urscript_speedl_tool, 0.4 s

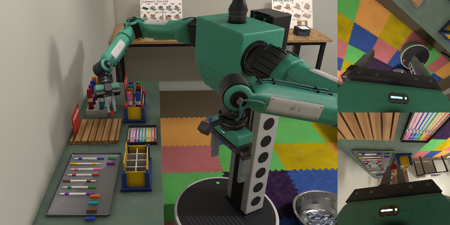R -255 693 1292, 24 71 -66, 94 0 34, 17. L 155 530 690, 0 100 0, -44 0 90, 110. Base. Camera 850, 0 48 88, 100 0 0

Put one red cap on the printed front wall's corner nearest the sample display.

speedl(in_tool([-0.148, 0.069, 0.173, -0.16, -0.01, -0.17]), a=5) # right
rq_move(255) # right
speedl(in_tool([0.000, -0.001, 0.000, 0.00, 0.00, 0.00]), a=5) # left
rq_move(0) # left
set_base([0.000, 0.000, 0.000])
